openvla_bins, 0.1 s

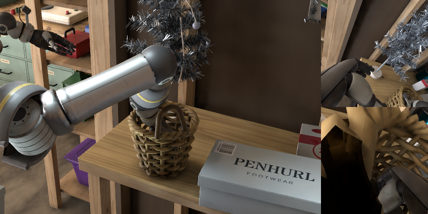R -7 126 1576, -24 82 53, 97 15 21, 21, tips 13 16 104, 13 62 105, 5 37 56, -8 34 51, -18 33 46. L -309 -190 1557, 80 55 -21, -35 16 -92, 81, tips 13 10 103, 18 -89 104, 3 -89 105, -11 -90 102, -24 -88 86. Camera 915, 1 -88 -47

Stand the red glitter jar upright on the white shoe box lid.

131 115 118 128 128 128 17 128 128 128 128 128 128 128 128 128 128 128 128 128 128 128 128 128 128 128 128 128 255 128 128 128 128 128 128 128 128 128 128 128 128 128 128 128
